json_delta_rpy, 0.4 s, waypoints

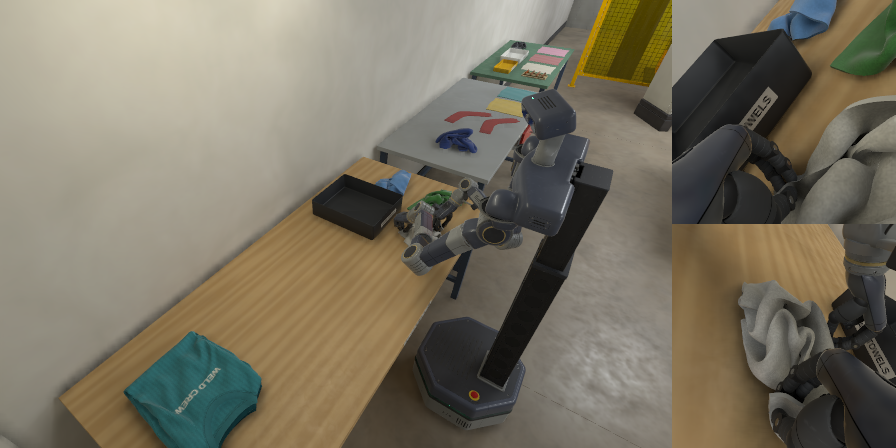R 346 -185 818, 0 0 -100, 59 81 0, 0, tips 17 45 120, 23 58 124, 6 57 122, -10 40 60, -21 40 55. L 487 -74 816, 2 -1 -100, -91 42 -2, 0, tips 16 -43 121, 23 -60 125, 6 -58 124, -10 -40 58, -21 -41 52. Base. Camera -15 1221 1987, 44 -63 -64, -82 -57 0

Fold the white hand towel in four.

{"right": {"position": {"x": 0.2, "y": -0.1, "z": -0.2}, "thumb": {"thumb_x": 3.3, "thumb_y": 26.0, "thumb_z": -13.9}, "index": {"index_x": -2.5, "index_y": -17.8, "index_z": -6.7}, "middle": {"middle_x": -0.8, "middle_y": -13.8, "middle_z": -6.3}, "ring": {"ring_x": 0.0, "ring_y": 1.3, "ring_z": -3.4}, "little": {"little_x": -0.1, "little_y": 1.1, "little_z": -2.7}}, "left": {"position": {"x": -4.4, "y": 1.6, "z": -2.8}, "rotation": {"roll": 0.2, "pitch": 0.3, "yaw": 0.0}, "thumb": {"thumb_x": 3.3, "thumb_y": -27.8, "thumb_z": -15.6}, "index": {"index_x": -2.0, "index_y": 18.0, "index_z": -7.1}, "middle": {"middle_x": -1.1, "middle_y": 16.9, "middle_z": -8.1}, "ring": {"ring_x": -0.8, "ring_y": -1.9, "ring_z": -1.4}, "little": {"little_x": 0.0, "little_y": -0.9, "little_z": -0.9}}}
